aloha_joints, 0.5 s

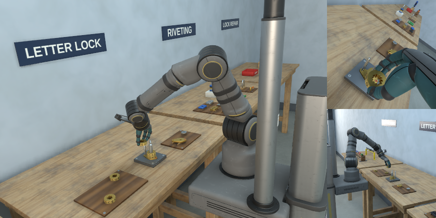R joints -73 22 -50 115 -30 56 135, 450 71 127, 29 1 -96, 7 -100 1, 33, tips 13 15 104, 20 61 106, 6 62 105. Torso joints 566. Base. Camera -214 835 595, 55 -77 -32, -83 -56 -7
[-1.283, 0.376, -0.876, 2.000, -0.526, 0.971, 2.359, 0.41, 0.013, 0.015, 0.104, 0.020, 0.061, 0.106, 0.006, 0.062, 0.105, 0.566, 0.000, 0.000, 0.000]

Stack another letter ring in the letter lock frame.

[-1.087, 0.525, -0.886, 1.869, -0.340, 1.088, 2.394, 0.23, 0.014, 0.029, 0.102, 0.019, 0.053, 0.104, 0.005, 0.056, 0.103, 0.567, 0.000, 0.000, 0.000]
